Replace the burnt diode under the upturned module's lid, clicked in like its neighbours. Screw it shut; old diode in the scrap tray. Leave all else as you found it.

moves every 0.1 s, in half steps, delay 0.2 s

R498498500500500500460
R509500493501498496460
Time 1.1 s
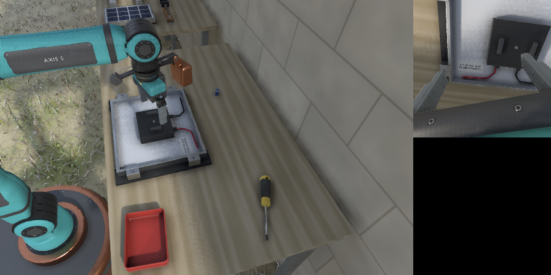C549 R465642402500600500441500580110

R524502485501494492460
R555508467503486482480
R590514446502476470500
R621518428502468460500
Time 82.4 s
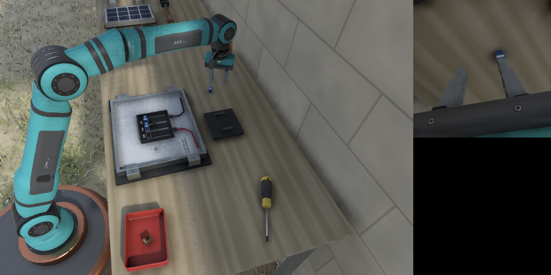C549 R519672480500600498401500517046

R465526515502494500500
R459538518502492500500
R463546517
R474548510500496500500
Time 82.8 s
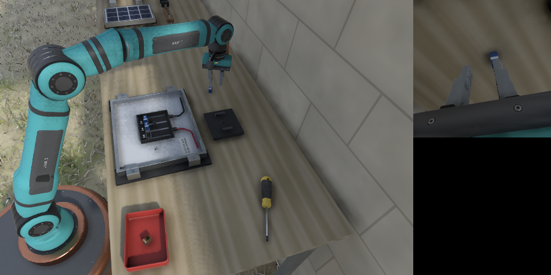C549 R515675481500600499401500515032

R485540506
R494528501500498500500
hold
hold
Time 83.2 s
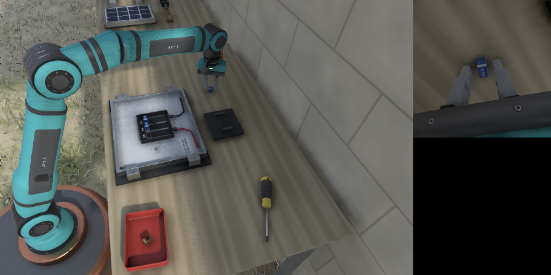C549 R511683483500600499401500512032

hold
R498498500500500500468
hold
hold
hold
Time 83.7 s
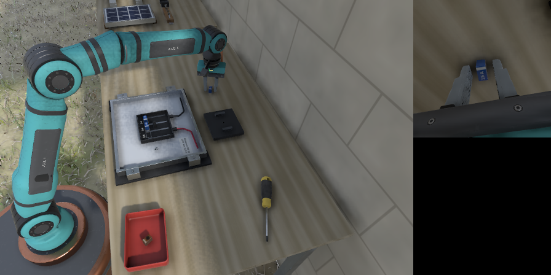C549 R511684483500600499401500512032

hold
hold
R498486498
R498470498
R498446498502496498500
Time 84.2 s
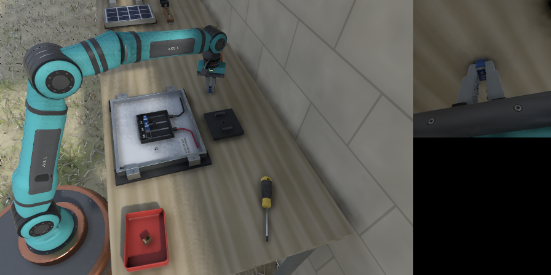C549 R511684483500600499401500512012

R495426493503492496500
R479422475508486489500
R462428452513484480500
R444444427519484468500
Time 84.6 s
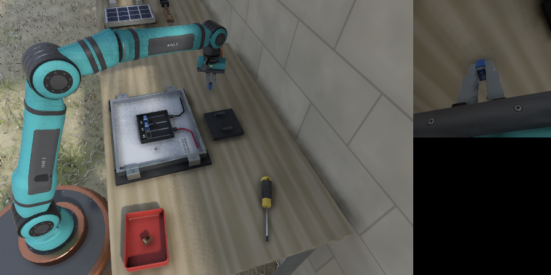C549 R511678483500600499400500510012

R434460414523484463500
R423472400521484463500
R413480387517484468500
R403486375507484477500
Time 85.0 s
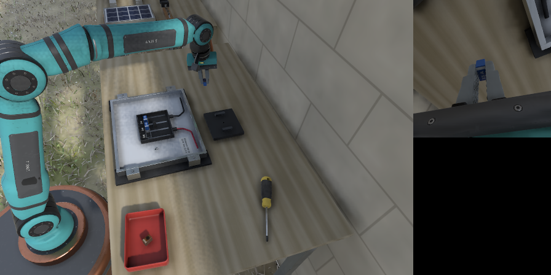C549 R505668475512599507401512502012

R395490370498484488500
R392494367490482499500
R390498365485482506500
R386504365481482518500
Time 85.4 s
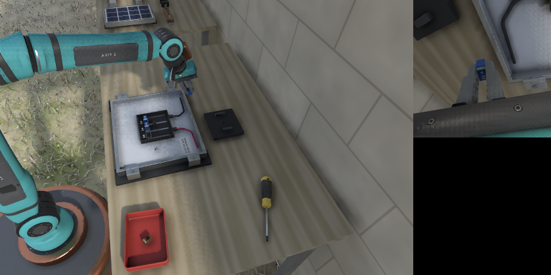C549 R488665453529594518405531493012

R384510362476484529500
R389516369475484537500
R400524383474486539500
R420532410479490531500
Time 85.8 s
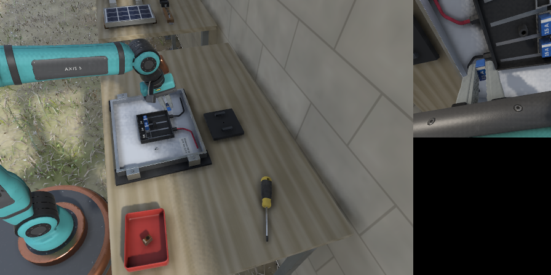C549 R472665433523596514405525482012

R450542442485494522500
R474544470
R490536488
R495524495
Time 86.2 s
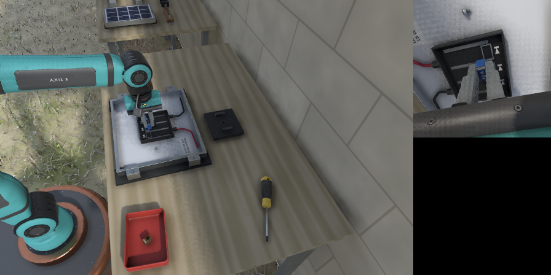C549 R455671414503600501404503472012

hold
hold
hold
hold
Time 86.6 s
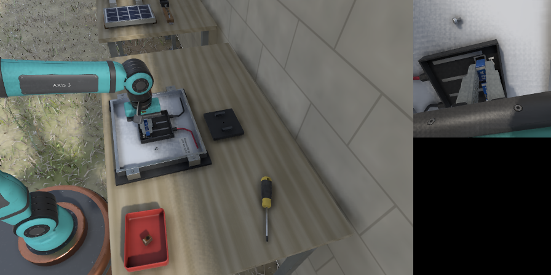C549 R454676412500600499404500472012

R500502500502498500500
R500506500
R500510500
R498512500
R498514500
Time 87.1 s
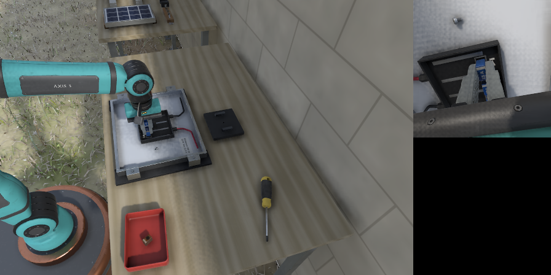C549 R454677412500600500404500471012

R498514500
R498514498
R498516498
R498518498500500502500
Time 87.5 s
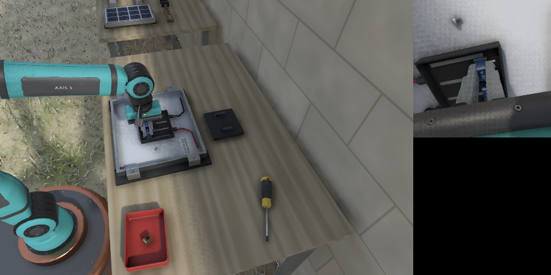C549 R454679412500600500404500471012

hold
hold
hold
R498510498
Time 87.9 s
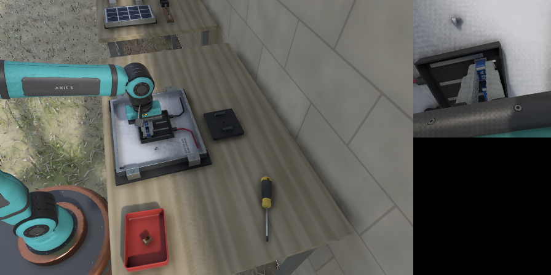C549 R454679413500600500404500471012

R498506498
R498500498
R498496498
R498494498
hold
hold
R498498498
R498498498500500500500
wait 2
R498498498500500500511
R498496498
R498494498
hold
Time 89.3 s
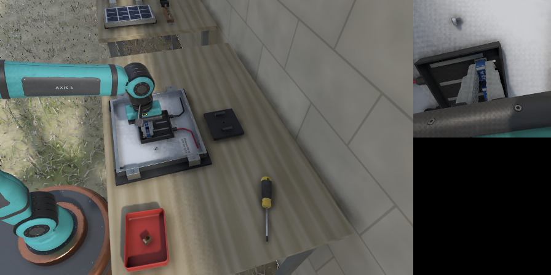C549 R454679413500600500404500471013

hold
hold
R498486500500502500500
R500474500500506500500
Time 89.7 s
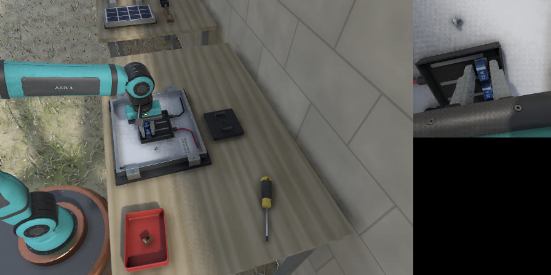C549 R454679412500600500404500471023

R508454503503520496500
R521440505505538493500
R552438516513560482500
R587448525520576471540
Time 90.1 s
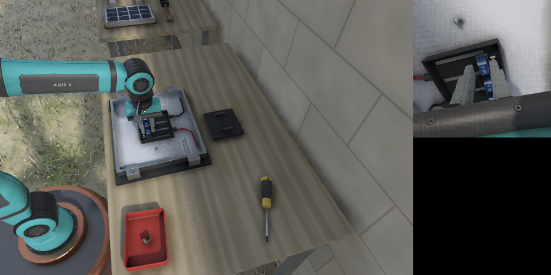C549 R455674413501600500403501477023

R622464534527584465540
R644474539533588466540
R656484542532588476540
R660492543530588486540
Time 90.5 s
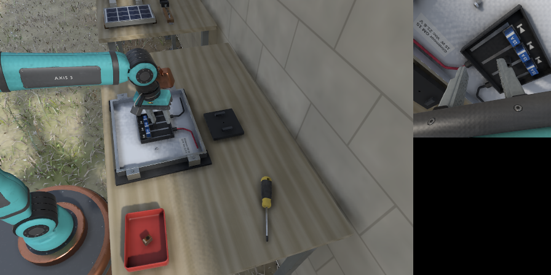C549 R470666417518598508404516521055

R660500543529588496527
R658504541526586502500
R650510538523584507500
R640514536519578509500
